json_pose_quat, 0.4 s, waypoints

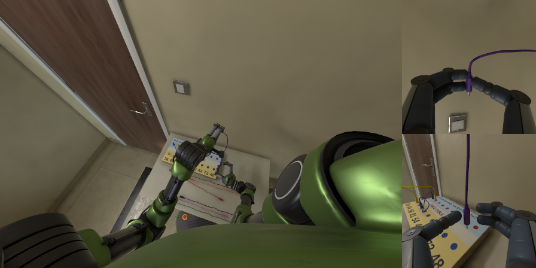R 384 -217 146, 98 20 0, 20 -97 12, 24, tips 0 -21 129, 12 20 130, -12 20 130. L 421 -179 521, 64 -75 -14, -9 11 -99, 5, tips 0 12 127, 12 -10 130, -12 -10 130. Base. Camera 99 -16 1034, 52 -12 -84, -22 -98 0
{"right": {"position": [0.384, -0.217, 0.146], "rotation": [0.030, -0.697, -0.112, -0.707], "gripper": 0.024, "thumb": [0.000, -0.021, 0.129], "index": [0.012, 0.020, 0.130], "middle": [-0.012, 0.020, 0.130]}, "left": {"position": [0.421, -0.179, 0.521], "rotation": [0.229, -0.260, 0.708, -0.616], "gripper": 0.005, "thumb": [0.000, 0.012, 0.127], "index": [0.012, -0.010, 0.130], "middle": [-0.012, -0.010, 0.130]}, "base": [0.000, 0.000, 0.000]}

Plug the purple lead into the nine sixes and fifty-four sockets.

{"right": {"position": [0.387, -0.215, 0.146], "gripper": 0.009, "thumb": [0.000, -0.012, 0.129], "index": [0.012, 0.012, 0.130], "middle": [-0.012, 0.012, 0.130]}, "left": {"position": [0.421, -0.180, 0.521], "gripper": 0.000, "thumb": [0.000, 0.005, 0.124], "index": [0.012, -0.004, 0.127], "middle": [-0.012, -0.004, 0.127]}}
